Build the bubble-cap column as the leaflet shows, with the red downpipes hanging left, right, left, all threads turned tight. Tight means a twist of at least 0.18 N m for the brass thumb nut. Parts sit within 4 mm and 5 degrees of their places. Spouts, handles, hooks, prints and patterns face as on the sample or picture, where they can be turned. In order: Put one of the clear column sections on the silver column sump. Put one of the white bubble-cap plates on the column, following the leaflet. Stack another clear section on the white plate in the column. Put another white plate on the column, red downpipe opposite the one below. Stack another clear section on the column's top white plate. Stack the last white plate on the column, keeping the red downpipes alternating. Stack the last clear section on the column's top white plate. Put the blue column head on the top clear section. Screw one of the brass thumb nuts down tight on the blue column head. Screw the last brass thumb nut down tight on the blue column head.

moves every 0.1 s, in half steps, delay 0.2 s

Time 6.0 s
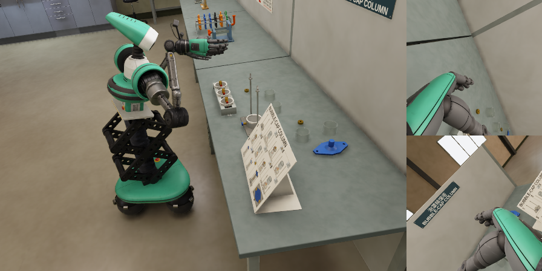C536 R503614604577511563564500423096t515488623i521606624m504606625r487607622l472604602e447687558 L482682749566495425431459441096t515512623i521394624m504394625r487393622l472396602e374734750

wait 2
Ri501500500r500489501l500498501
Ri502500500m501500500r500458494l502476507
Rm502500500r502436467l506446496
Rm502500500r503449447l507439468
Ri501500500r502476456l504462454
Rl502488463
Rl500500483
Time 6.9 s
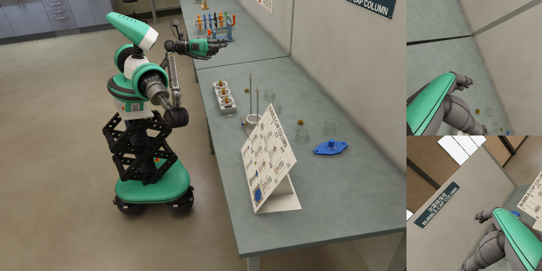C536 R503614604577511563564500423096t515488623i523606624m506606625r490540581l478542587e447687558 L482682749566495425431459441096t515512623i521394624m504394625r487393622l472396602e374734750

Rr500501495l501500494
Rr500500498
Rr500500498e514504511
Rr500500498e523508517
Rr500500498e527508519
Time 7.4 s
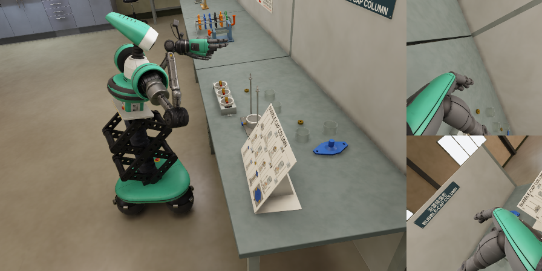C536 R503614604577511563564500423096t515488623i524605624m506606625r490540568l479539560e448688558 L482682749566495425431459441096t515512623i521394624m504394625r487393622l472396602e374734750

R500498502e527506519
Re519504515
hold
hold
hold
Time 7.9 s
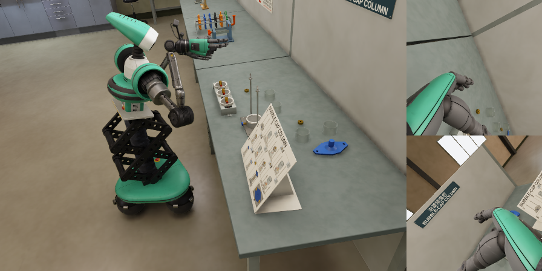C536 R503614604577511563563500423096t515488623i524605624m506606625r490540566l479539559e453689562 L482682750566496425431459441096t515512623i521394624m504394625r487393622l472396602e373733750

R500500500
Rr500501500
R500502498498498500500t500503501i500498501m500497500
R508512492492496504500t500504501i500496501m500498500
R521526485486492509500t500512503i500492502m500494501r500500498l500501498
R531540479477488515500t500504501i500498501m500497500r500500499l500501500
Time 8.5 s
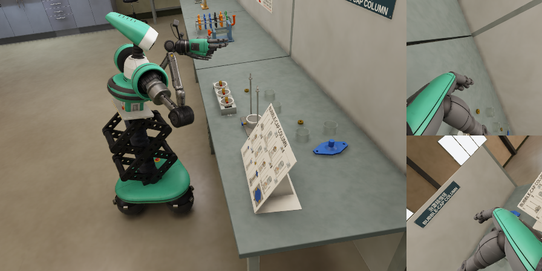C536 R504615603576513564564499424096t515490624i524604625m506604625r490540566l479539559e453690563 L482682749566495425431459441096t515512623i521394624m504394625r487393622l472396602e373733750

R535548479471484519500t500498500i500502500m501500500r500500501l500500501
R533552485467482521500i500504499m500502499r500500501
R528550495467482519500t500496499
R524548507467480517500
R517544515467480517500
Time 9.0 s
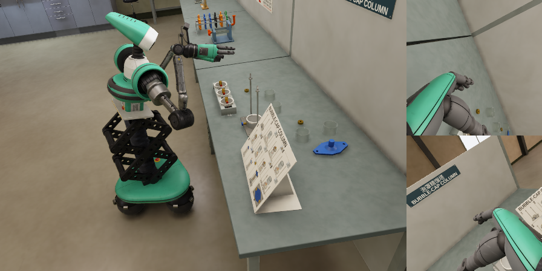C536 R511628600563540567575493434096t515491624i524602626m506603625r490540566l479539560e452694563 L482682749566495425431459441096t515512623i521394624m504394625r487393622l472396602e373733750

R513542525467480515500
R509542530465480515500
R508542538465480513500
R506542542465480513500
R508540544466480509500
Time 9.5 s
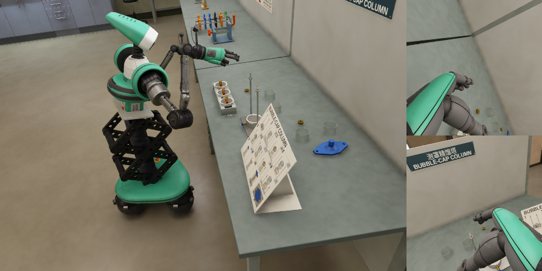C536 R514640606544566561586486452096t515491624i524601626m506603625r490540566l479539560e451691562 L482682749566495425431459441096t515512623i521394624m504394625r487393622l472396602e373733750

R510542546466478509500
R514542551466478507500
R518544553466478507500
R524546555466478503500
R530548555466478503500
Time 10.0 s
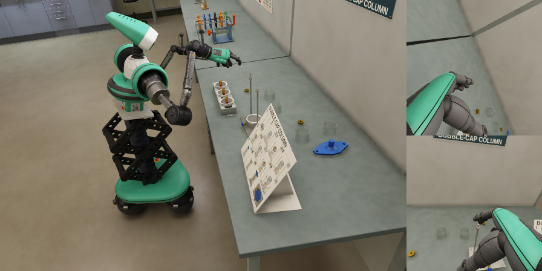C536 R517652618529585544595482473096t515491624i524601626m506603625r490540566l479539560e451684559 L482682749566496425431459441096t515512623i521394624m504394625r487393622l472396602e373733750

R538552556466478501500
R546554556466478499500
R558558554468478497500
R570560555470478495500e503384512
R582562553470478495500e515376533
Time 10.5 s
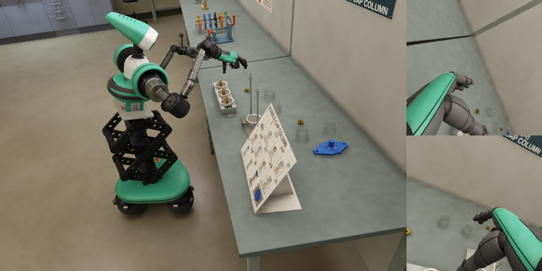C536 R527666631522595521598478499096t515490624i524601626m506603625r490540566l479539560e450665557 L482682749566496425431459441096t515512623i521394624m504394625r487393622l472396602e373733750

R588564552472476493500
R592560550474476493500
R592560548478478491500
R592558548480478491500
R592560550480476491500
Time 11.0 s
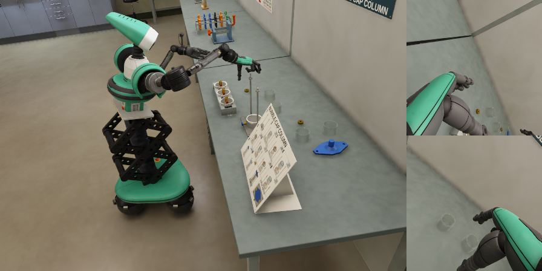C536 R549682643523597501594477524096t515490624i524601626m506603625r490540566l479539560e458638571 L482682749566495425431459441096t515512623i521394624m504394625r487393622l472396602e374734750

R592562552480476491500
R588562554482474491500
R580560553484474491500
R570554553486474491500
R552542546490478494500
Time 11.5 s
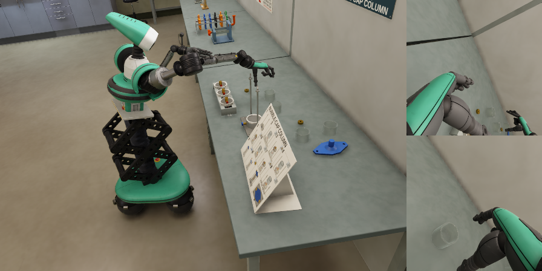C536 R571698656529595490585479548096t515490624i524601626m506603625r490540566l479539560e473637594 L482682750566496425431459441096t515512623i521394624m504394625r487393622l472396602e374734750

R533528533494484496500
R515512517
hold
hold
R500498500
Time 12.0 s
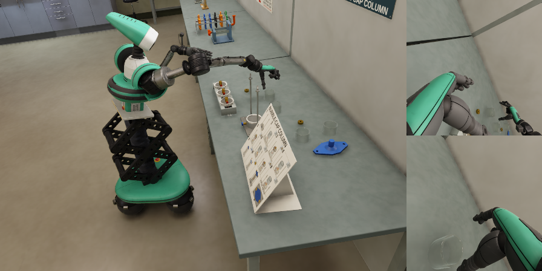C536 R578705663533594488579480558096t515490624i524601626m506603625r490540566l479539560e479643603 L482682749566496425431459441096t515512623i521394624m504394625r487393622l472396602e374734750

hold
R498508500t500506501i500498500m500494501
R492520498i500498500e503514488
R488536494500500502500t500505500i500499499m500495500e503522482
R488548492
R490556494
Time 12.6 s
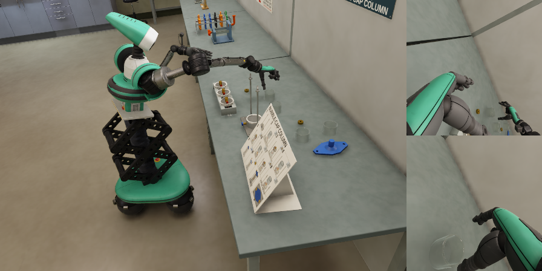C536 R577708663533594488579479558086t515496625i523596627m506598626r490540566l479539560e479645602 L482682750566495425431459441096t515512623i521394624m504394625r487393622l472396602e374734750

R494552498502500500500i501505498
R496544500t500505501m500497500r500500499l500500499
R498534500t500499500i501507498m501500500r500500499l501500500
R500520498t500499500i500504498r500500499
R500508500i500503498m500501500r500500501
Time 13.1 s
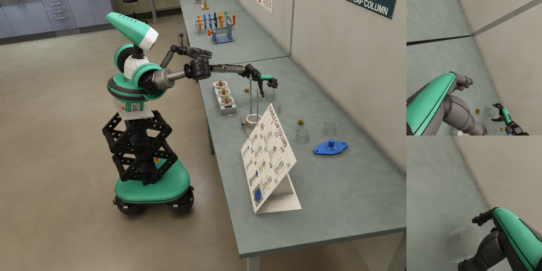C536 R576720662532594489579480558082t515499625i524596627m506596625r490540566l478539559e480649602 L482682750566495425431459441096t515512623i521394624m504394625r487393622l472396602e374734750

R500500500i500502499
Ri500503498
Ri500504498
Rt500502500i500509498m500497500
Rt500508500m500492500
Rt500512500m500488500
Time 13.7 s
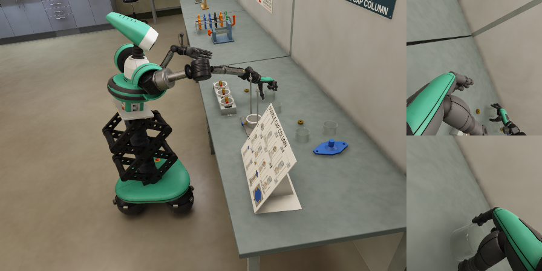C536 R576722661532594489579480558084t515497624i523596627m506596625r490540567l479539560e480649602 L482682749566495425431459441096t515512623i521394624m504394625r487393622l472396602e374734750

Rt500511500m500488500
Rt500510500m500490500
Rt500506501i500498501m500498500r500500499l500500499
Rt500514500i500493502m500494499r500500497l500500497
Rt501521498i500490502m500491498
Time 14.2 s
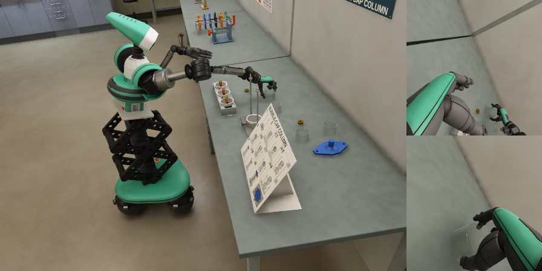C536 R576722661532594489579480558074t515506625i523602626m506587626r490540566l479539560e480649602 L482682749566495425431459441096t515512623i521394624m504394625r487393622l472396602e374734750

R500498500t500519498m500489498r500500497l501500497
R500486500t500518498i500494501m500485498r500500497l501500497
R498474498t499518498i500495500m500481497r500500497
R488468490r500500497l500500498 L498498500
R473468475502500500500i500497500r500500497l500500498
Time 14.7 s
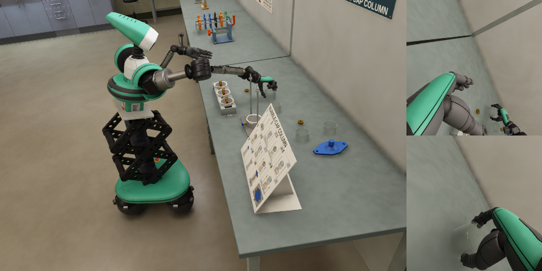C536 R576720661532594489579479558065t516511625i523591628m506590625r490540561l479539555e480648602 L482682750566495425431459441096t515512623i521394624m504394625r487393622l472396602e374734750

R454464454506500498500
R436458439508498496500i500499500r500501497l500501498
R423456431510498496500
R415456430510498498500
R409460436510498498500
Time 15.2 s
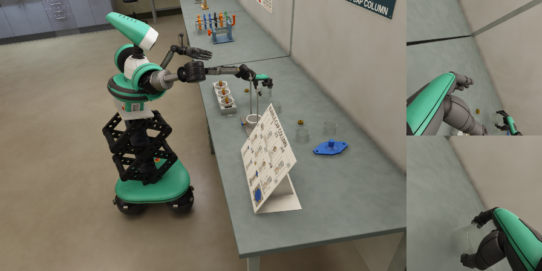C536 R564710650535594494578475557064t516510625i523590627m506589625r490540557l479540552e470646581 L482682749566495425431459441096t515512623i521394624m504394625r487393622l472396602e374734750

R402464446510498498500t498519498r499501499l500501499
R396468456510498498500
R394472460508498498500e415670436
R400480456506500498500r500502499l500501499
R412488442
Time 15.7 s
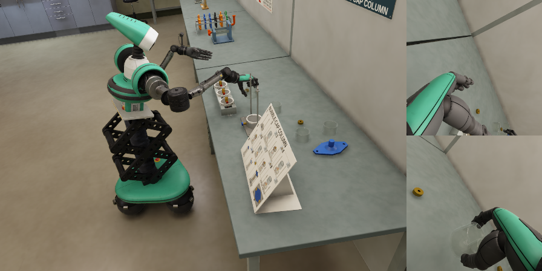C536 R540701636538593503576467556064t516510625i523590627m506589625r490541556l478541551e449673556 L482682749566495425431459441096t515512623i521394624m504394625r487393622l472396602e374734750

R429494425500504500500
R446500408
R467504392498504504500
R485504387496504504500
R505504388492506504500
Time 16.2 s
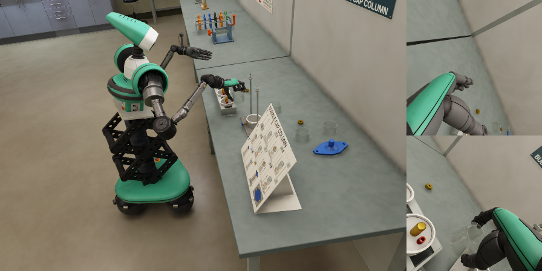C536 R524700617538592503578466553064t516510625i523590627m506589625r490543556l478542550e427702556 L482682750566495425431459441096t515512623i521394624m504394625r487393622l472396602e374734750

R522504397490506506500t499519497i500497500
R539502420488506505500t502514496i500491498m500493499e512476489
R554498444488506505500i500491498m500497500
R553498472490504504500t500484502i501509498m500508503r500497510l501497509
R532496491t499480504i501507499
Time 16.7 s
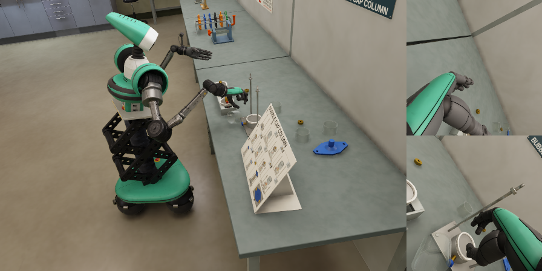C536 R530701594535594494581473551026t516535621i523581626m506570622r490543556l478542550e426701555 L482682749566495425431459441096t515512623i521394624m504394625r487393622l472396602e374734750

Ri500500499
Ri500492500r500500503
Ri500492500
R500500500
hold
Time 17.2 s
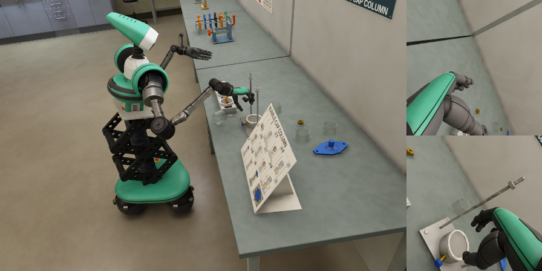C536 R534700593534594492582475551051t515515625i524582625m506579625r490540566l479539559e429698554 L482682749566495425431459441096t515512623i521394624m504394625r487393622l472396602e374734750

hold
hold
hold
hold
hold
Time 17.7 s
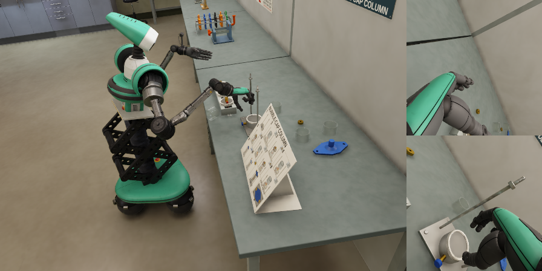C536 R534700593534594492582475551050t515514625i524580625m506579625r490540566l479539559e429698554 L482682749566495425431459441096t515512623i521394624m504394625r487393622l472396602e374734750

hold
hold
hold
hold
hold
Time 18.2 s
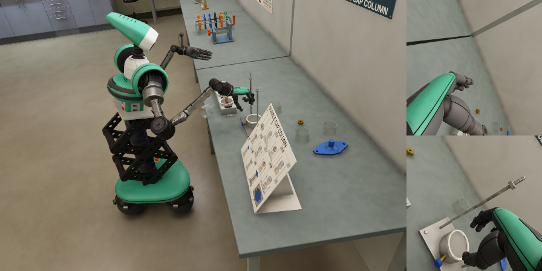C536 R534700593534594492582475551050t515514625i524580625m506579625r490540566l479539559e429698554 L482682749566495425431459441096t515512623i521394624m504394625r487393622l472396602e374734750

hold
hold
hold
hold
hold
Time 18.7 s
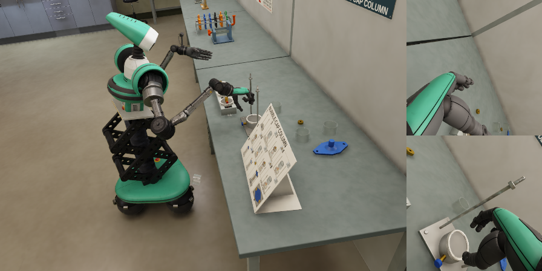C536 R534700593534594492582475551050t515514625i524580625m506579625r490540566l479539559e429698554 L482682749566495425431459441096t515512623i521394624m504394625r487393622l472396602e374734750

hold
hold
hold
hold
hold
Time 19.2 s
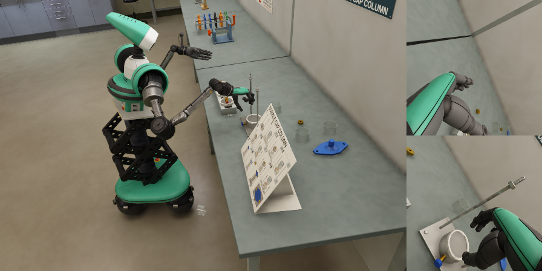C536 R534700593534594492582475551050t515514625i524580625m506579625r490540566l479539559e429698554 L482682749566495425431459441096t515512623i521394624m504394625r487393622l472396602e374734750

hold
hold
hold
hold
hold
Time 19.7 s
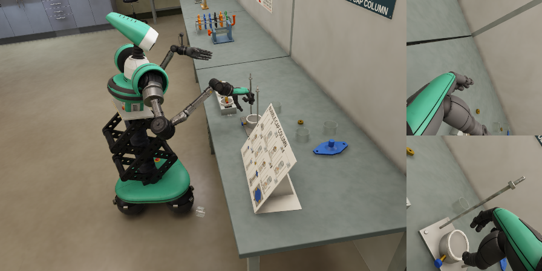C536 R534700593534594492582475551050t515514625i524580625m506579625r490540566l479539559e429698554 L482682749566495425431459441096t515512623i521394624m504394625r487393622l472396602e374734750

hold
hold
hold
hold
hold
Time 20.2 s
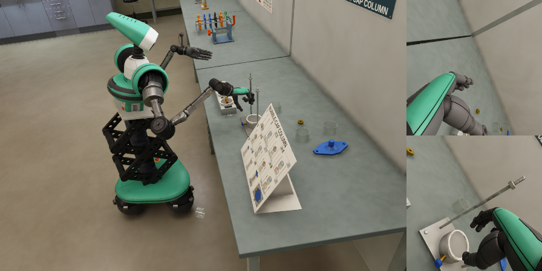C536 R534700593534594492582475551050t515514625i524580625m506579625r490540566l479539559e429698554 L482682749566495425431459441096t515512623i521394624m504394625r487393622l472396602e374734750

hold
R482502495500500504500t500494500i500505500m500506500
R462506490502500506500t500489500i500511500m500512500
R433512483502502510500t500484500i500516500m500516500
R411516476503504514500t500482500i500517500m500517500
R395518474503504518500t501486499i500513500m500513500
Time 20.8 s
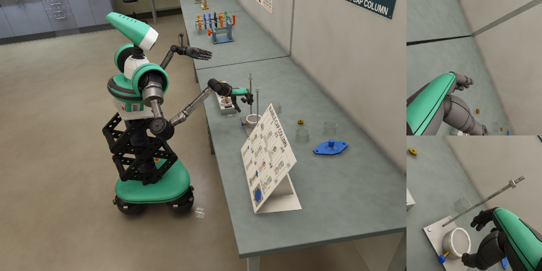C536 R529701592531595492583477551065t515507625i524587625m506587625r490540566l479539559e424702555 L482682750566495425431459441096t515512623i521394624m504394625r487393622l472396602e374734750

R389522471503504520500
R387522469503502522500
R387524467503502524500t500499500e425522519
R389524465503502526500e427514517
R389526463503500528500
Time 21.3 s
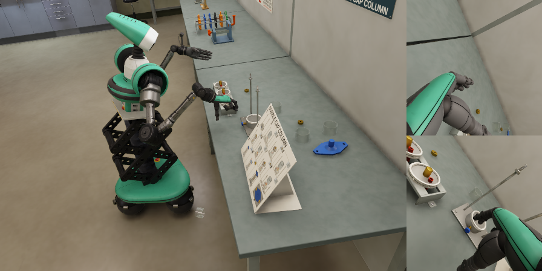C536 R502707585517598495587488548096t515491624i524603625m506603626r490540566l479539559e406712560 L482682750566495425431459441096t515512623i521394624m504394625r487393622l472396602e374734750

R392526459501498532500
R396528458498494536500e436478503
R406530456496492540500e429440483
R416534456494490540500e433428479
R427542463492488540500e455440484
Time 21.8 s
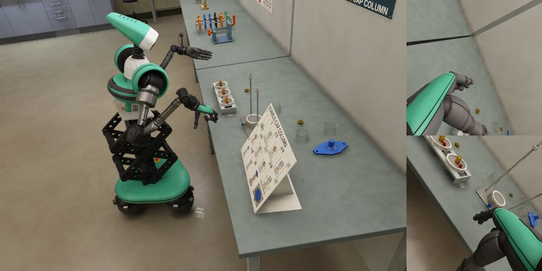C536 R474714575491599495587510549096t515490624i524603625m506603626r490540566l479539559e388709562 L482682750566495425431459441096t515512623i521394624m504394625r487393622l472396602e374734750

R439554475490484540500
R448570490486482537500
R456584504485480533500
R463596520485478527500
R471604535483478523500e500496498
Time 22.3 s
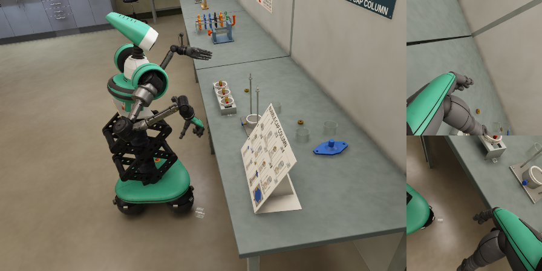C536 R457727568460590483571542556096t515491624i524603625m506603626r490540566l479539559e381698560 L482682749566496425431459441096t515512623i521394624m504394625r487393622l472396602e374734750

R478608547483480517500e508504498
R482608553485480513500
R484608555490482510500
R488608558490482506500
R490608558492482504500
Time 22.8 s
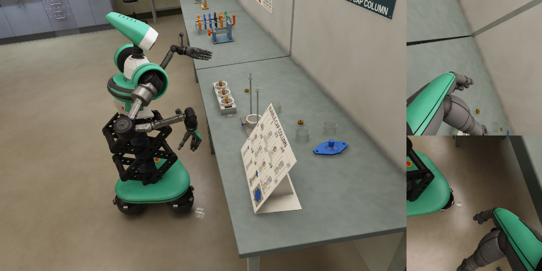C536 R450754577449578463551561560096t515491624i524603625m506603626r490540566l479539559e384698558 L482682749566496425431459441096t515512623i521394624m504394625r487393622l472396602e374734750

R490606558492482502500
R492606558494484500500
R494606558496484498500
R494608556498484498500
R494610556498484496500
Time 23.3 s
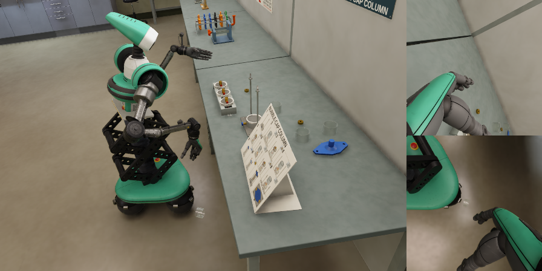C536 R447781591453573450540568562096t515491624i524603625m506603626r490540566l479539559e396705558 L482682749566496425431459441096t515512623i521394624m504394625r487393622l472396602e374734750

R496610554500484494500
R496610550502482490500
R498610546504482488500
R498612544504484488500
R500612540509486486500
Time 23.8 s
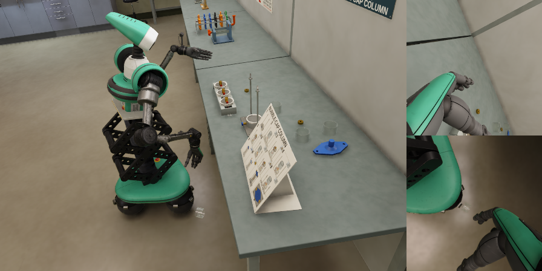C536 R447809603464573442533568566096t515491624i524603625m506603626r490540566l479539559e404719566 L482682749566496425431459441096t515512623i521394624m504394625r487393622l472396602e374734750

R503614534511486482500
R505614526513486481500
R505614520515486479500
R507610512519488475500
R508602506519490475500
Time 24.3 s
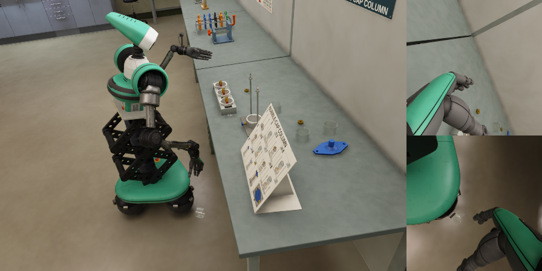C536 R448838611481581444531559574096t515491624i524603625m506603626r490540566l479539559e406730580 L482682750566496425431459441096t515512623i521394624m504394625r487393622l472396602e374733750

R508578498517492479500
R506552496513496483500
R504524496508498490500
R500508498
hold
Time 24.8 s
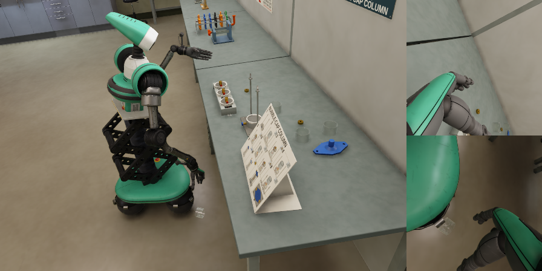C536 R450859612500589454534543584096t515491624i524603625m506603626r490540566l479539559e409735588 L482682750566496425431459441096t515512623i521394624m504394625r487393622l472396602e374734750

hold
hold
R500500500 L500498500
R500506500e496508498 Le506506504
R498512500e500514496 L500496500e512512508
R496520498e502520494 Le515520513
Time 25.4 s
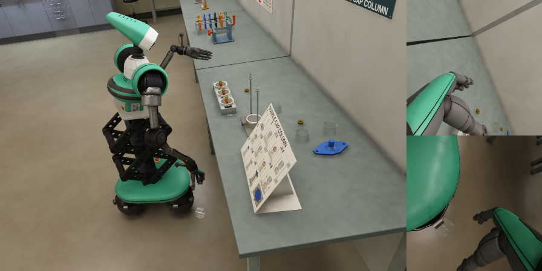C536 R450860612500589455534542584096t515491624i524603625m506603626r490540566l479539559e409735587 L482682750566495425431459441096t515512623i521394624m504394625r487393622l472396602e374734750

R498522498e504522492 Le521520517
R498530498e504530492 Le525526521
R500534500e504534492 L498496500e531530525
R500538500e504540492 Le535534528
R500540500e504542492 Le541534530
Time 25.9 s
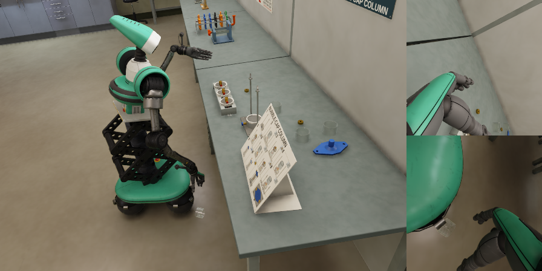C536 R450866612500589455534542584096t515491624i524603625m506603626r490540566l479539559e410741586 L482682750567496425431458441096t515512623i521394624m504394625r487393622l472396602e379740755

R498542498498500502500e504544492 Le544534534
R500544498e506546492 Le546532536
R500546500500500500500e506546492 Le548530537
R500546500e504546492 Le550528537
R500544500e502546492 Le550528537
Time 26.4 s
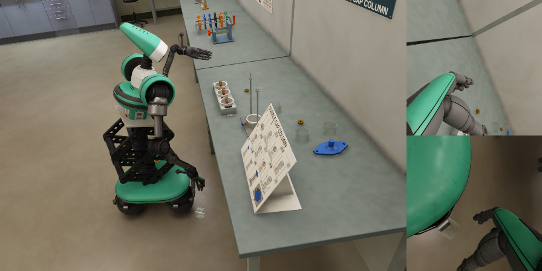C536 R449877611499589454534543584096t515491624i524603625m506603626r490540566l479539559e411753584 L482682750567496426431458441096t515512623i521394624m504394625r487393622l472396602e390748763

R502540500e502544492 L500498500e552524537
R502538500e504540492 Le548520533
R502534500e504536494 Le542516529
R502530502e504530494 L500500500e536514525
R502524502e504526496 Le531512520
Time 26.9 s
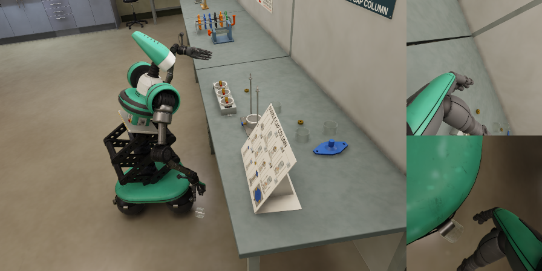C536 R449888612500589455534543584096t515491624i524603625m506603626r490540566l479539559e412763582 L482682750567495425431458441096t515512623i521394624m504394625r487393622l472396602e402754772

R502520500500500498500e504520496 Le523510516
R504512500e504514496 L500500500
R502508502
R502502502
hold
